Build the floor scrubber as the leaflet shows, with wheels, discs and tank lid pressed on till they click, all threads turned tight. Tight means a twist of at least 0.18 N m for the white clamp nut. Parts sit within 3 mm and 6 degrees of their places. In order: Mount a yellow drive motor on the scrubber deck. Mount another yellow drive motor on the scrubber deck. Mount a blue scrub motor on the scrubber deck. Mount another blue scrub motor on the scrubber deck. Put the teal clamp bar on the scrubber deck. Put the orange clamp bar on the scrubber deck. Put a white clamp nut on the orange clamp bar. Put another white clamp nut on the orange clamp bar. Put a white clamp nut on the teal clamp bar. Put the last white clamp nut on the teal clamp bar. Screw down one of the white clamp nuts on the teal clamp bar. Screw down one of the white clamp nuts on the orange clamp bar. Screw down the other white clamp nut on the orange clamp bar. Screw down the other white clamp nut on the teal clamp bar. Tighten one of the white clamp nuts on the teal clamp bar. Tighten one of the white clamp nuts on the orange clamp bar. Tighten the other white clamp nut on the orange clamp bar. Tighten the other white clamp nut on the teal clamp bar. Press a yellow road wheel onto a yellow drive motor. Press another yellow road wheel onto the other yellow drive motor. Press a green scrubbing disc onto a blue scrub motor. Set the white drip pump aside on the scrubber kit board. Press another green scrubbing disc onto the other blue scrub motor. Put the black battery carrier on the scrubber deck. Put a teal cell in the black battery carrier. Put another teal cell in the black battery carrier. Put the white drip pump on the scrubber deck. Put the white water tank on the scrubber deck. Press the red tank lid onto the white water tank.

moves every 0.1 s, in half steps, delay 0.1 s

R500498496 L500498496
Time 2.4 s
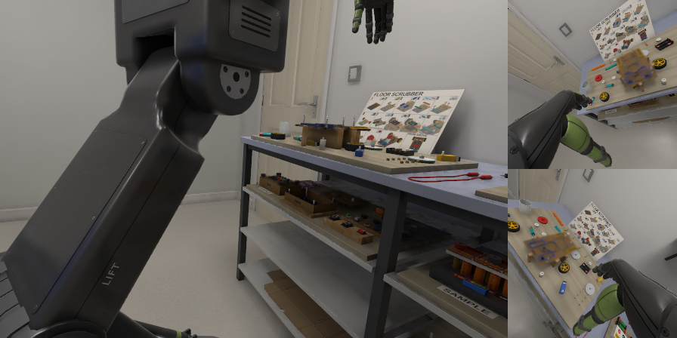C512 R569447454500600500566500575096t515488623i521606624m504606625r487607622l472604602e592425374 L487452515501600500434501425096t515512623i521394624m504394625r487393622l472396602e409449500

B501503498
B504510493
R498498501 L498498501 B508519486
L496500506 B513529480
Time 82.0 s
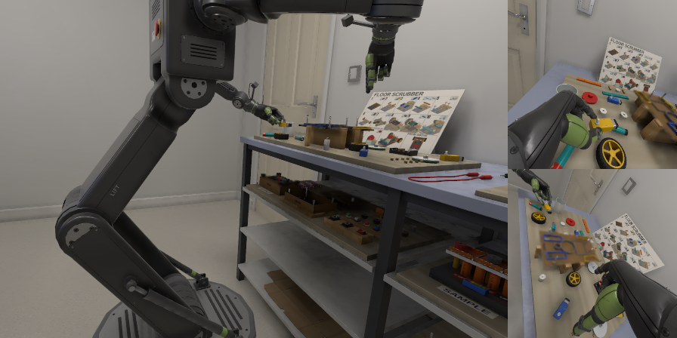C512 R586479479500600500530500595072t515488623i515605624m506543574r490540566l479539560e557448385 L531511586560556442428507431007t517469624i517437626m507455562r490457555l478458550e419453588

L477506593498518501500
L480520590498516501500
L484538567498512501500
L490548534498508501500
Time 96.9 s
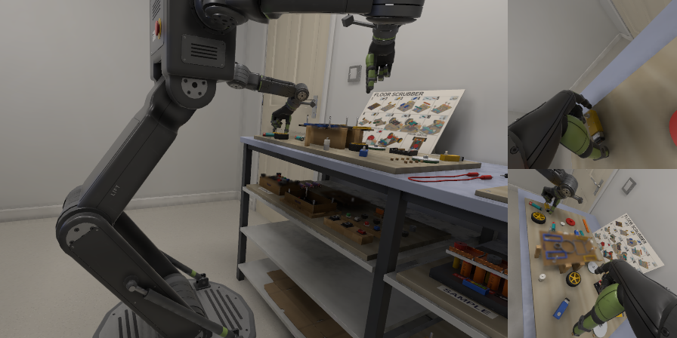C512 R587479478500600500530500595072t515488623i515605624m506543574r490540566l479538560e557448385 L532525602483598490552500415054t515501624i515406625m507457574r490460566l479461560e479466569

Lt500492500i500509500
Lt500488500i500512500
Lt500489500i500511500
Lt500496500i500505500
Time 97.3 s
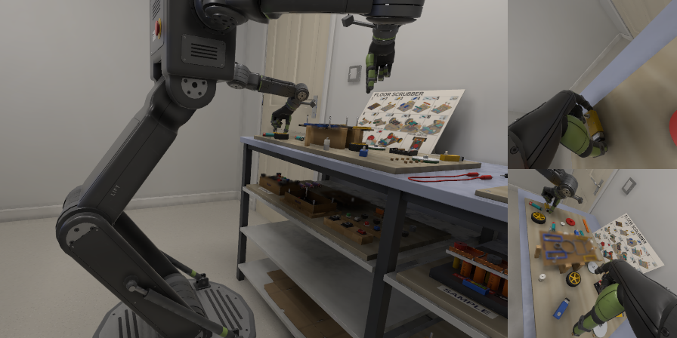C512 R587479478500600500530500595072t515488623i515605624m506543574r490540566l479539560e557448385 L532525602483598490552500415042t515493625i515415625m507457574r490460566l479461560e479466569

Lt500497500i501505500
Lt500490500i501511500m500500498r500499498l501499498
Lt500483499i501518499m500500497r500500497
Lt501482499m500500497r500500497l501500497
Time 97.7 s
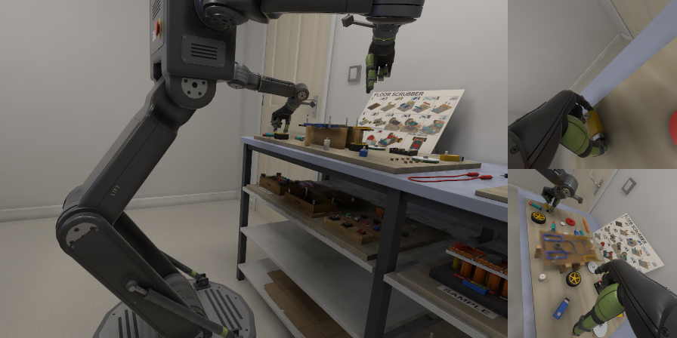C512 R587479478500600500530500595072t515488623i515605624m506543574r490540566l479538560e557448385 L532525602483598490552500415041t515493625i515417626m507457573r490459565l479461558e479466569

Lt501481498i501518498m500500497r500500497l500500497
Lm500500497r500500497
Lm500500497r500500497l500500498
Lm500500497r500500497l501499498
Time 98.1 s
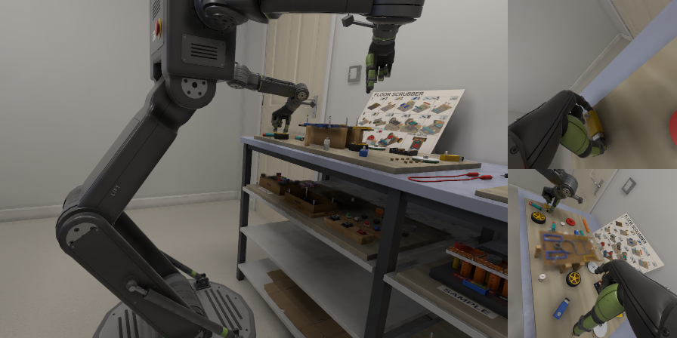C512 R587479478500600500530500595072t515488623i515605624m506543574r490540566l479539560e557448385 L532525602483598490552500415040t515492624i514417626m507456569r490460561l479461555e479466569

hold
Lt501482499m500500497r500499497l500499498
hold
hold
Lm500499498r499499499l500499499
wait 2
Lr500498499
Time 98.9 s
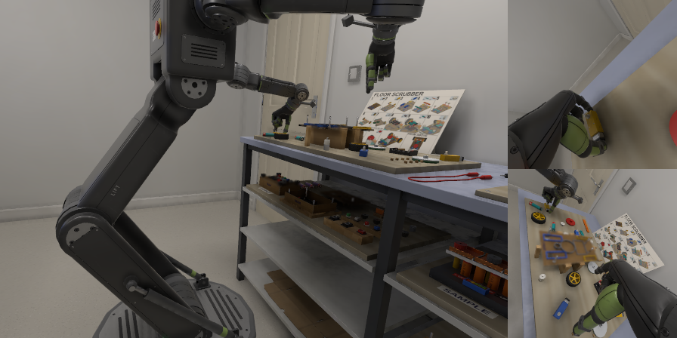C512 R587479478500600500530500595072t515488623i515605624m506543574r490540566l479538560e557448385 L532525602483598490552500415041t515492624i514417626m507455563r490457556l478458551e479466569

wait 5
L497492499
L497462499
L501428497499502498500e493464516
L516406485497512486500
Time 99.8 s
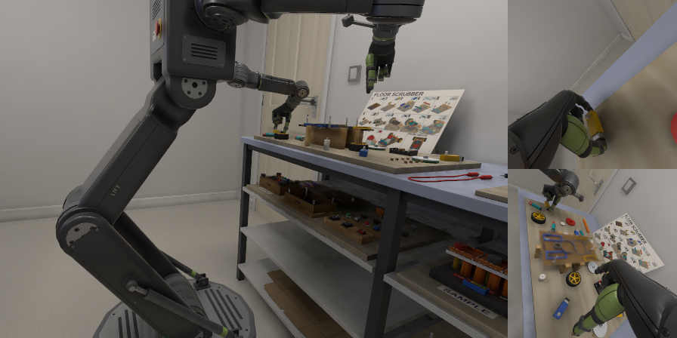C512 R587479478500600500530500595072t515488623i515605624m506543574r490540566l479538560e557448385 L532520602483598490552500415041t515492624i514417626m507455563r490457556l478458551e478465570

L531406470491524473500
L544436459488534464500
L552468453486540456500
L555490450486544454500
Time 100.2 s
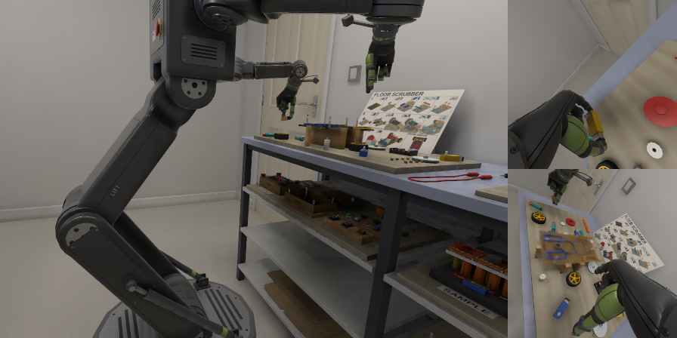C512 R586479478500600500530500595072t515488623i515605624m506543574r490540566l479538560e557448385 L541504595502599485532485407041t515492624i514417626m507455563r490457556l478458551e472458576

L557494449486544454500e463516515
L559494448486542454500e468516511
L560494450485542452500
L560496452485544452500
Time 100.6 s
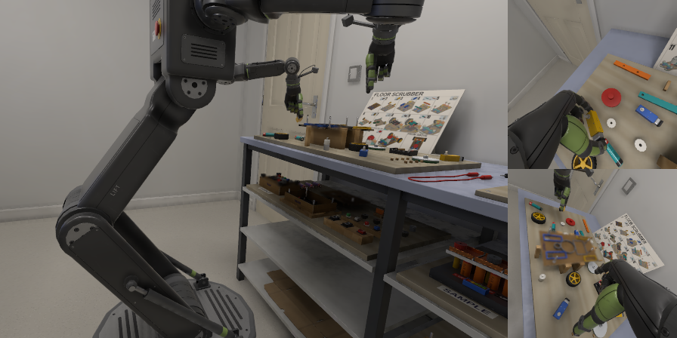C512 R587479478500600500530500595072t515488623i515605624m506543574r490540566l479538560e557448385 L554502583527592470494471405041t515492624i514417626m507455563r490457556l478458551e464462580

L560498452485544452500
L560496450485544452500
L560498452485542452500
L562498451485542452500
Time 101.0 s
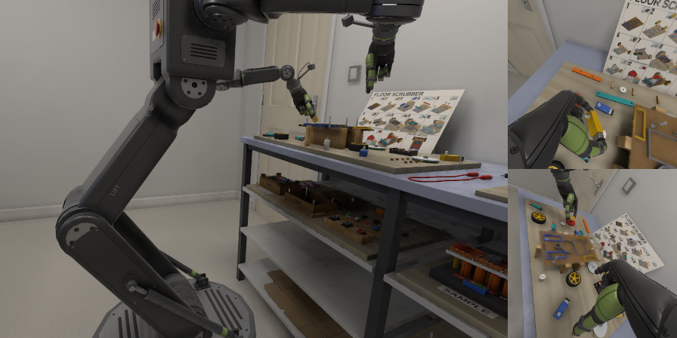C512 R587479478500600500530500595072t515488623i515605624m506543574r490540566l479538560e557448385 L568501571542575449453470417041t515492624i514417626m507455563r490457556l478458551e460468579

L564498450485542452500
L560498456486540454500
L557502460487538458500
L548508465489530463500
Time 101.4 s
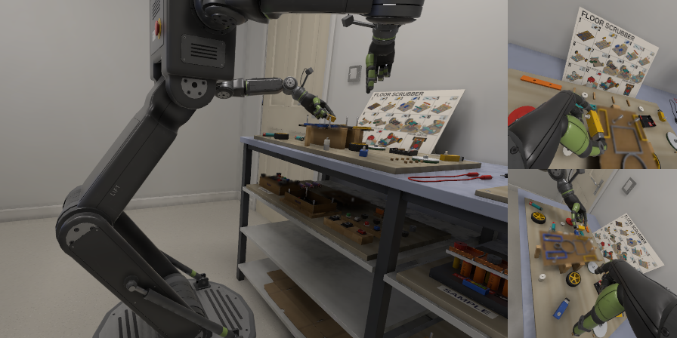C512 R587479478500600500530500595072t515488623i515605624m506543574r490540566l479538560e557448385 L582500560544553428422483440041t515492624i514417626m507455563r490457556l478458551e463477574

L539512469491524471500
L520510481495514483500
hold
hold
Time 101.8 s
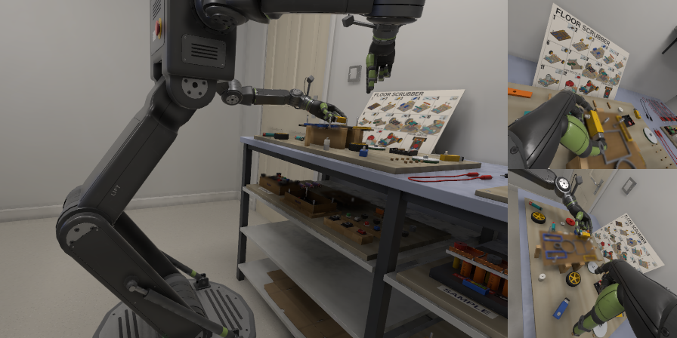C512 R587479478500600500530500595072t515488623i515605624m506543574r490540566l479538560e557448385 L589501555541541419412494453041t515492624i514417626m507455563r490457556l478458551e473483564

hold
hold
hold
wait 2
Lt499482499
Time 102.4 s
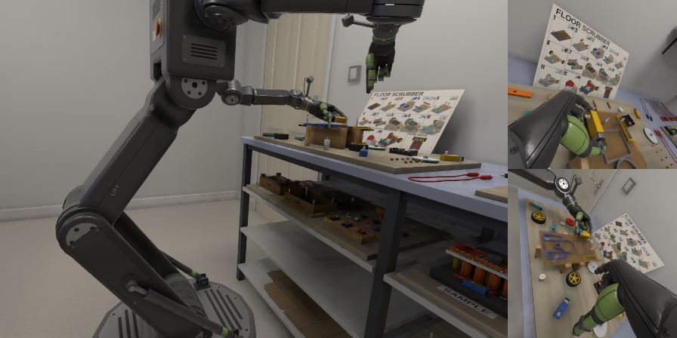C512 R587479478500600500530500595072t515488623i515605624m506543574r490540566l479538560e557448385 L589502555541542419412495453041t515492624i514417626m507455563r490457556l478458551e473483564

hold
hold
Lt501481499
hold
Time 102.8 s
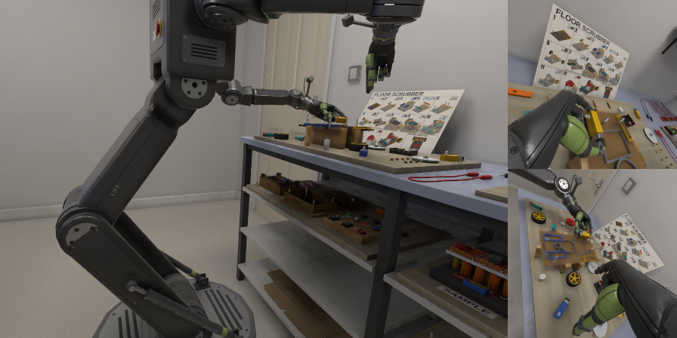C512 R587479478500600500530500595072t515488623i515605624m506543574r490540566l479538560e557448385 L589501555541542419412495453041t513492625i514417626m507455563r490457556l478458551e473483564

hold
hold
Lt503482499
hold
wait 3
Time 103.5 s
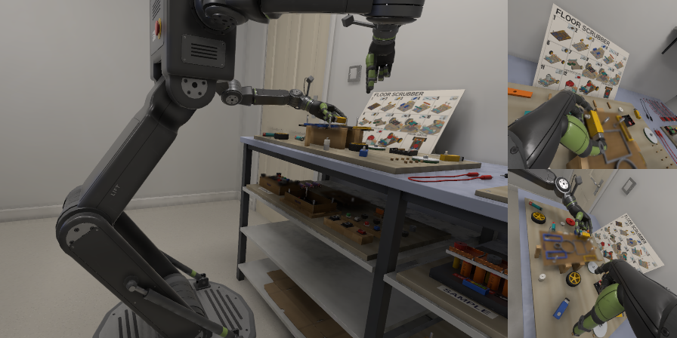C512 R587479478500600500530500595072t515488623i515605624m506543574r490540566l479538560e557448385 L589501555541542419412495453041t515492625i514417626m507455563r490457556l478458551e473483564

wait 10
Lt500481498
hold
hold
hold
hold
hold
hold
L498498501503502501500
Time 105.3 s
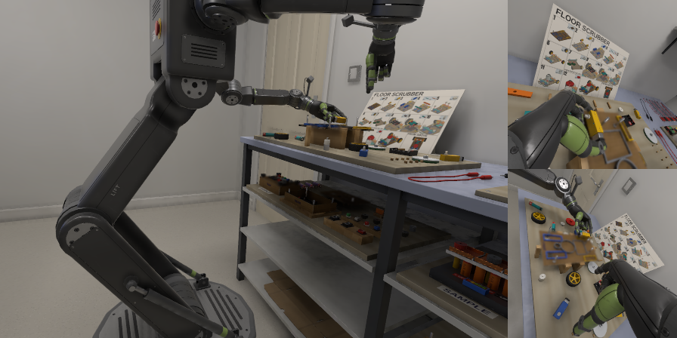C512 R587479478500600500530500595072t515488623i515605624m506543574r490540566l479539560e557448385 L589501555541542419412495453041t514492624i514417626m507455563r490457556l478458551e473483564

L502500504506504504500
L502502504506504504500
L499504503
L499506498
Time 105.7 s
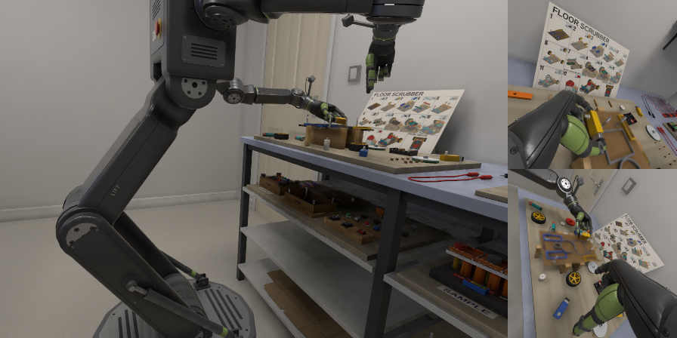C512 R587479478500600500530500595072t515488623i515605624m506543574r490540566l479538560e557448385 L589502556538545419411494455041t514492624i514417626m507455563r490457556l478458551e475482564

L502502495
L502502495496500495500
L497504499486500486500
L494510502478500483500
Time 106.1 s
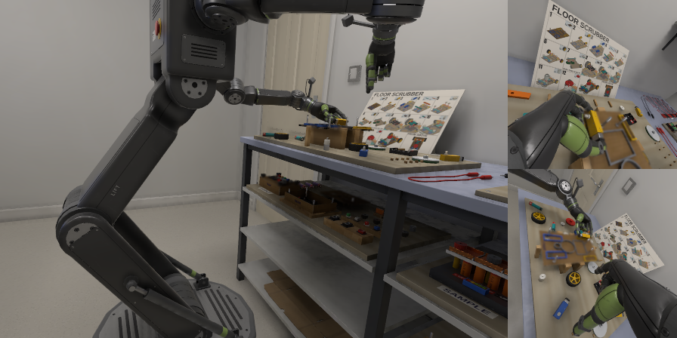C512 R587479478500600500530500595072t515488623i515605624m506543574r490540566l479538560e557448385 L590504555539542418411495455041t514492624i514417626m507455563r490457556l478458551e476482562

L493512503476500479500
L493508503482500483500t502482499
L494504500491500493500
L496500502
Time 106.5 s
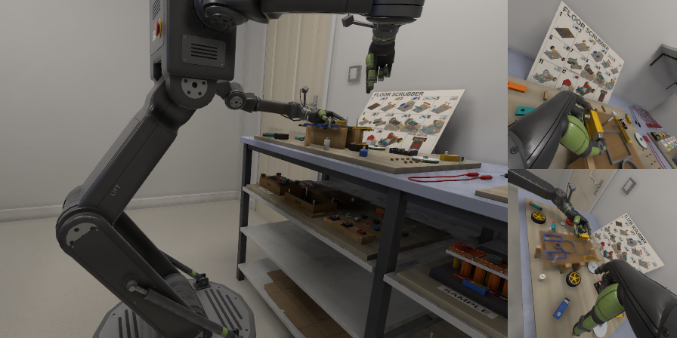C512 R587479478500600500530500595072t515488623i515605624m506543574r490540566l479538560e557448385 L589505556543525413410500455041t515492624i514417626m507455563r490457556l478458551e477487557

hold
hold
hold
hold
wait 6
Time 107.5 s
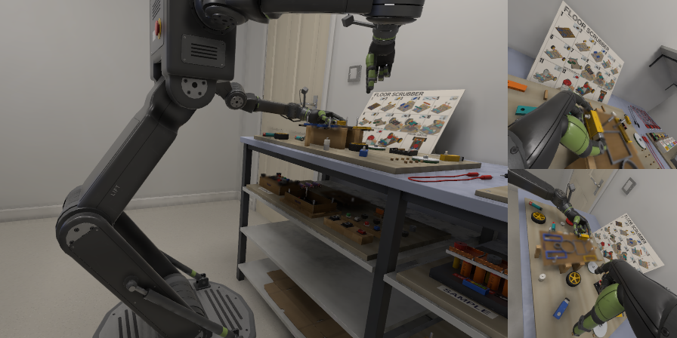C512 R587479478500600500530500595072t515488623i515605624m506543574r490540566l479538560e557448385 L589506556543524413410499456041t515492624i515417626m507455563r490457556l478458551e478487557

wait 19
L496496500t500485499i501514498
Lt500494500i500505500
L497496499t500501500i500499500
L496494502t500503500i500497500
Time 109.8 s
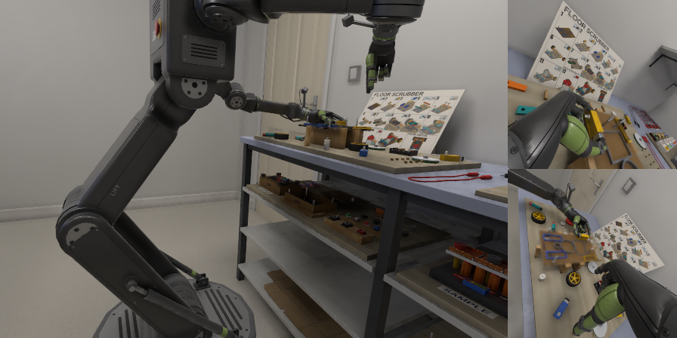C512 R587479478500600500530500595072t515488623i515605624m506543574r490540566l479538560e557448385 L589506556543524413410499456041t515492624i514417625m507455563r490457556l478458551e477487557

L490492513t500505500i500496500
L483488526t500505500i500494500m500501505r500501502l500501503
L480488530t500502500m500501506r500502506
L483490526i501498500m500500507r500502504l501503504
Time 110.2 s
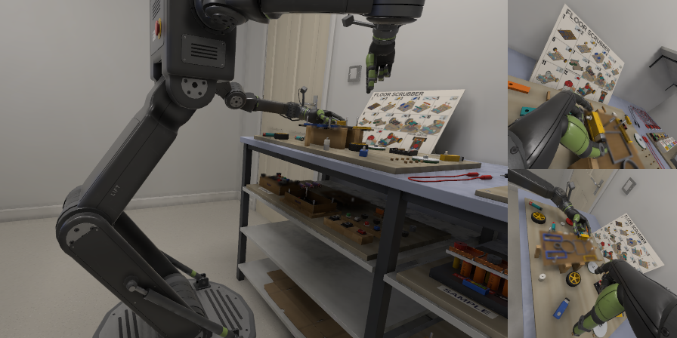C512 R587479478500600500530500595072t515488623i515605624m506543574r490540566l479538560e557448385 L588505559543524413410499456048t515497625i514412625m507456564r490457556l478459552e477487558

L489492515m500500506r500502506l501502503
Lm499500505r500501505l501501503
hold
Lr500500502l500500502
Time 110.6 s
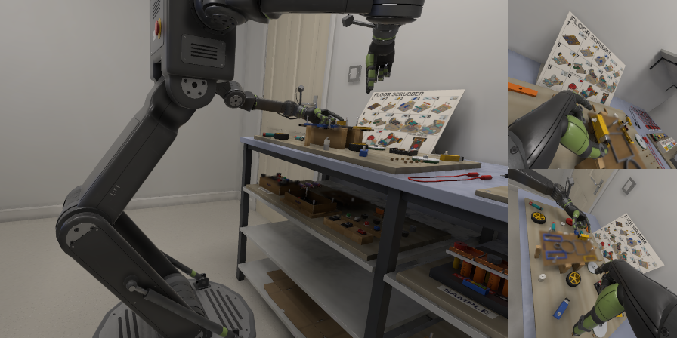C512 R587479478500600500530500595072t515488623i515605624m506543574r490540566l479538560e557448385 L586503563543524413410499455049t515498624i515410625m506457572r490460564l479461557e476486560

Lm500500501l500500502
L497498499r500500501
hold
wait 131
L493466509
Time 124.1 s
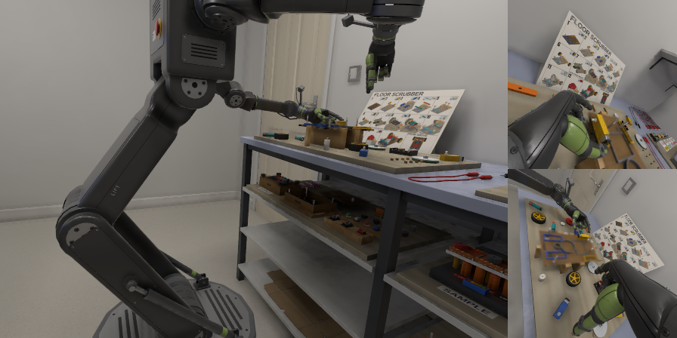C512 R587479478500600500530500595072t515488623i515605624m506543574r490540566l479538560e557448385 L586504563543524413410499456049t515498624i515410625m506457574r490460566l479461559e476486559

L480438521502500499500e477482533
L450428536513498506500e442482558
L419438544522498513500e412478570
L397452548528498517500
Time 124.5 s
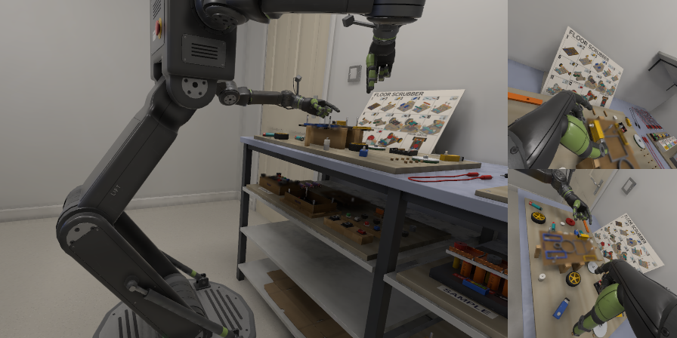C512 R587479478500600500530500595072t515488623i515605624m506543574r490540566l479538560e557448385 L579492568543531415411500455049t515498624i515410625m506456574r490460566l479461559e469484567

L389466551531498518500
L390472553532500520500
L389474551532500520500
L389472551534500519500
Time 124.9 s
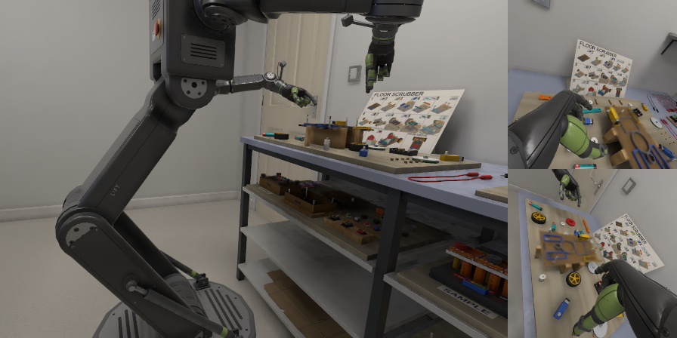C512 R586479479500600500530500595072t515488623i515605624m506543574r490540566l479538560e557448385 L556486580539555426412498453049t515498624i515410625m506456574r490460566l479461559e446476580

L389474551534498519500
L389474551532498520500
L389474551532500520500
L391474551534500519500
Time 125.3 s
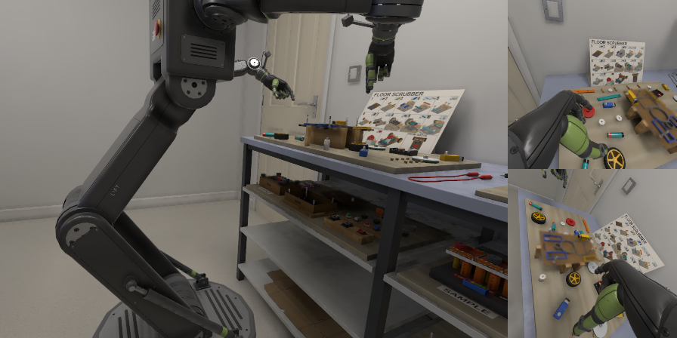C512 R586479479500600500530500595072t515488623i515605624m506543574r490540566l479538560e557448385 L531482593531577443413498450049t515498624i515410625m506456574r490460566l479461559e426465586

L391474551534498519500
L390474549532498520500
L390474549532500521500
L390476549532500521500
